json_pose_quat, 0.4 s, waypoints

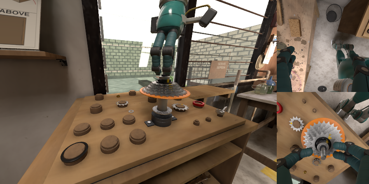R 366 -235 155, 2 3 -100, -57 83 1, 41, tips 0 -30 129, 12 29 130, -12 29 131. L 301 367 361, 0 0 -100, 0 -100 0, 126, tips 0 75 145, 12 -74 147, -12 -74 147. Base. Head -30 16. Camera 180 -47 180, 83 -48 -27, -50 -87 0
{"right": {"position": [0.366, -0.235, 0.155], "rotation": [0.016, -0.296, 0.955, 0.010], "gripper": 0.041, "thumb": [0.000, -0.030, 0.129], "index": [0.012, 0.029, 0.130], "middle": [-0.012, 0.029, 0.131]}, "left": {"position": [0.301, 0.367, 0.361], "rotation": [0.000, -1.000, 0.000, 0.000], "gripper": 0.126, "thumb": [0.000, 0.075, 0.145], "index": [0.012, -0.074, 0.147], "middle": [-0.012, -0.074, 0.147]}, "base": [0.000, 0.000, 0.000], "head": [-0.522, 0.277]}

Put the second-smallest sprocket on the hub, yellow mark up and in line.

{"right": {"position": [0.366, -0.235, 0.163], "thumb": [0.000, -0.030, 0.130], "middle": [-0.012, 0.028, 0.131]}}
